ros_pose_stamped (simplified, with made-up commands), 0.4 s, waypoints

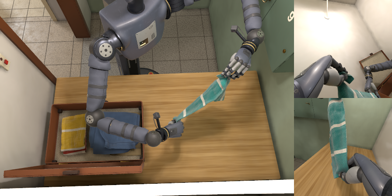R 507 -133 232, -36 42 -83, 64 76 10, 0, tips 15 42 124, 21 53 126, 4 49 126, -13 47 122, -27 49 109. L 527 101 510, 5 -82 -57, -32 53 -78, 0, tips 16 -41 125, 22 -54 127, 7 -51 125, -12 -47 122, -27 -49 109. Base. Camera 662 -431 1402, -28 21 -94, 65 76 -2
right_pose: {position: {x: 0.5072, y: -0.1329, z: 0.2318}, orientation: {x: -0.313, y: -0.904, z: -0.145, w: 0.252}}
right_gripper: {position: 0.0000}
right_thumb: {thumb_x: 0.0154, thumb_y: 0.0417, thumb_z: 0.1244}
right_index: {index_x: 0.0214, index_y: 0.0533, index_z: 0.1264}
right_middle: {middle_x: 0.0037, middle_y: 0.0486, middle_z: 0.1262}
right_ring: {ring_x: -0.0127, ring_y: 0.0471, ring_z: 0.1218}
right_little: {little_x: -0.0273, little_y: 0.0490, little_z: 0.1088}
left_pose: {position: {x: 0.5271, y: 0.1012, z: 0.5100}, orientation: {x: 0.156, y: -0.873, z: 0.458, w: 0.052}}
left_gripper: {position: 0.0000}
left_thumb: {thumb_x: 0.0155, thumb_y: -0.0407, thumb_z: 0.1245}
left_index: {index_x: 0.0223, index_y: -0.0540, index_z: 0.1267}
left_middle: {middle_x: 0.0070, middle_y: -0.0510, middle_z: 0.1253}
left_ring: {ring_x: -0.0125, ring_y: -0.0469, ring_z: 0.1219}
left_little: {little_x: -0.0272, little_y: -0.0488, little_z: 0.1091}
base: {forward: 0.0000, left: 0.0000, turn_left: 0.000}

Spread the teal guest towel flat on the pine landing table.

right_pose: {position: {x: 0.5307, y: -0.1394, z: 0.2450}, orientation: {x: -0.361, y: -0.894, z: -0.161, w: 0.209}}
right_thumb: {thumb_x: 0.0217, thumb_y: 0.0854, thumb_z: 0.0965}
right_index: {index_x: 0.0189, index_y: 0.0266, index_z: 0.1122}
right_middle: {middle_x: 0.0056, middle_y: 0.0337, middle_z: 0.1177}
right_little: {little_x: -0.0271, little_y: 0.0489, little_z: 0.1087}
left_pose: {position: {x: 0.5481, y: 0.1230, z: 0.4967}, orientation: {x: 0.257, y: -0.852, z: 0.456, w: 0.001}}
left_thumb: {thumb_x: 0.0217, thumb_y: -0.0849, thumb_z: 0.0961}
left_index: {index_x: 0.0178, index_y: -0.0244, index_z: 0.1110}
left_middle: {middle_x: 0.0048, middle_y: -0.0387, middle_z: 0.1185}
left_ring: {ring_x: -0.0125, ring_y: -0.0468, ring_z: 0.1219}
left_little: {little_x: -0.0275, little_y: -0.0496, little_z: 0.1090}
base: {forward: 0.0000, left: 0.0000, turn_left: 0.001}
